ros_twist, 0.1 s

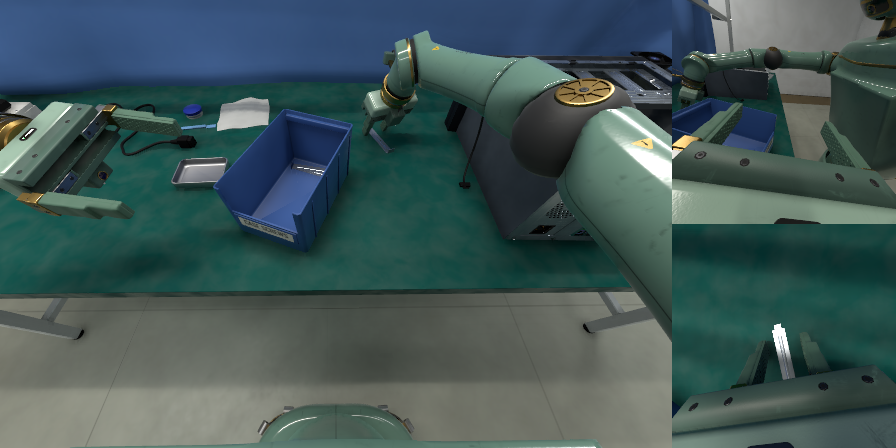R 810 -111 15, 40 17 -90, 38 -92 -1, 44. L 452 212 212, -12 -99 -7, -99 13 -11, 110. Camera 242 -1 397, 56 -1 -83, -1 -100 0

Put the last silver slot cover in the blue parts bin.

right_twist: {linear: {x: 0.000, y: 0.000, z: 0.000}, angular: {x: 0.00, y: 0.00, z: 0.00}}
right_gripper: {position: 0.044}
left_twist: {linear: {x: 0.000, y: 0.000, z: 0.000}, angular: {x: 0.00, y: 0.00, z: 0.00}}
left_gripper: {position: 0.110}
